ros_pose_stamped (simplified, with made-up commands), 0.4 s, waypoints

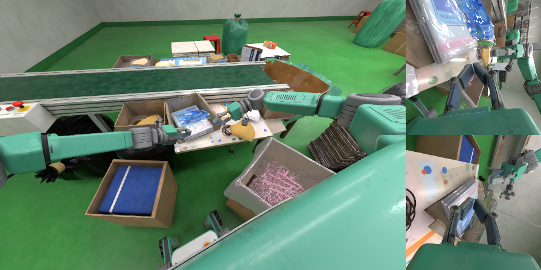R 522 -297 755, 16 87 -46, 18 43 88, 3. L 523 -151 748, 15 -88 -45, 8 -44 89, 3. Base. Head -25 50. Camera 114 -36 1233, 58 -27 -77, -42 -91 0
right_pose: {position: {x: 0.5216, y: -0.2968, z: 0.7553}, orientation: {x: 0.118, y: 0.846, z: 0.519, w: 0.022}}
right_gripper: {position: 0.0027}
left_pose: {position: {x: 0.5225, y: -0.1511, z: 0.7483}, orientation: {x: 0.848, y: 0.073, z: 0.044, w: 0.523}}
left_gripper: {position: 0.0027}
base: {forward: 0.0000, left: 0.0000, turn_left: 0.000}
head: {pan: -0.436, tilt: 0.871}

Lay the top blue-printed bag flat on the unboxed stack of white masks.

right_pose: {position: {x: 0.5214, y: -0.3020, z: 0.7557}, orientation: {x: 0.120, y: 0.847, z: 0.518, w: 0.023}}
right_gripper: {position: 0.0000}
left_pose: {position: {x: 0.5218, y: -0.1466, z: 0.7477}, orientation: {x: 0.848, y: 0.074, z: 0.045, w: 0.522}}
left_gripper: {position: 0.0000}
base: {forward: 0.0000, left: -0.0001, turn_left: 0.000}
